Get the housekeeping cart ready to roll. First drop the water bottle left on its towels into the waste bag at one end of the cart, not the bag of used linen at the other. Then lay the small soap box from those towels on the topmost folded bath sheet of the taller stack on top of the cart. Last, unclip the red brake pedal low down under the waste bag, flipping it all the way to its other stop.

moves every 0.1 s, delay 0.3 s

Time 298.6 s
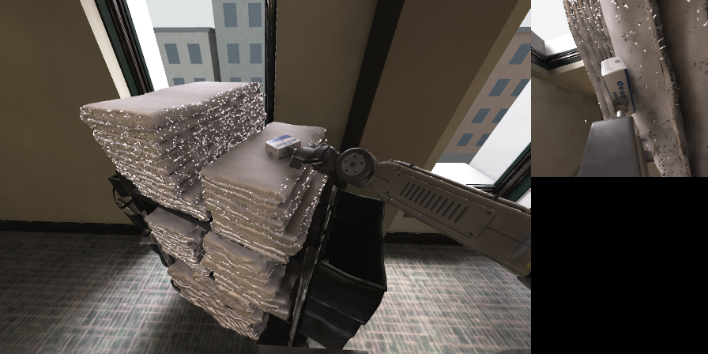C535 R516560368438516577510599487000e591558254

R500500500
hold
R500498500
R501487499
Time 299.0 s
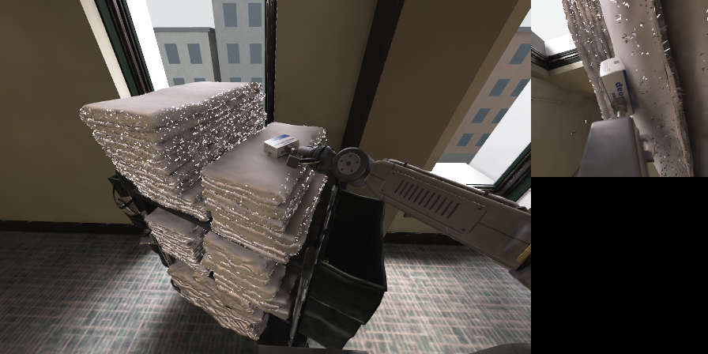C535 R515561370438516577510599487000e590557256

R501474499
R496461498
R490452498
R481451498499500499500
R472454498e469482505
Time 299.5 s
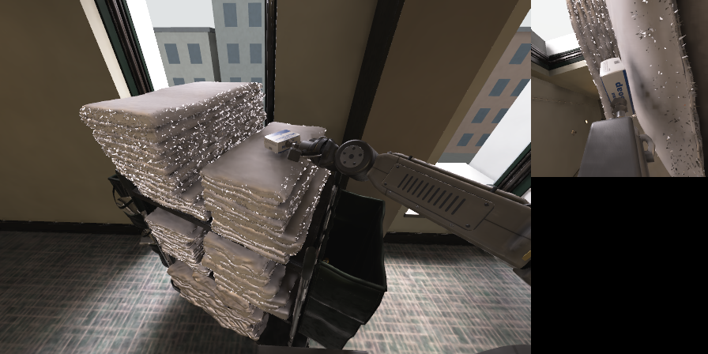C535 R515555369438516577510599487000e588556255

R467456499
R467458500500500500500
R462463502499500499500
R457469505
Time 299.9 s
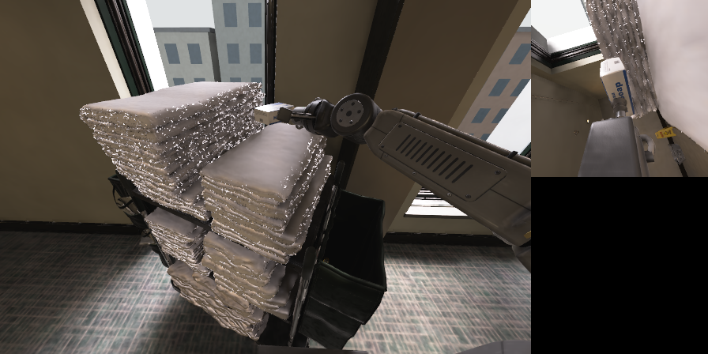C535 R509537369438518577511598486000e576548255

R453478508500500499500
R451487510499500499500
R449494512
R448497512
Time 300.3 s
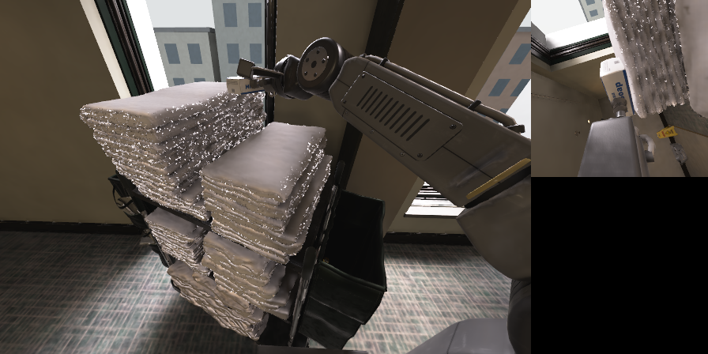C535 R490518370438520576512598485000e557541260

R449498512
R449500513500500500500
R448502515
R449503514499500500500
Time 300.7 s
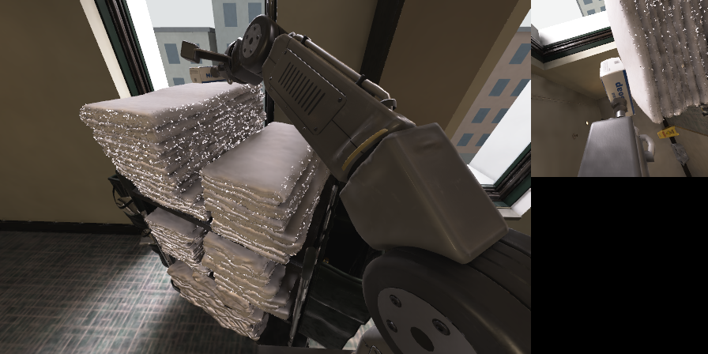C535 R468514375438521576513598483000e530539264

R455509513
R464515512500500500500
R476517509
R484518506e488508502
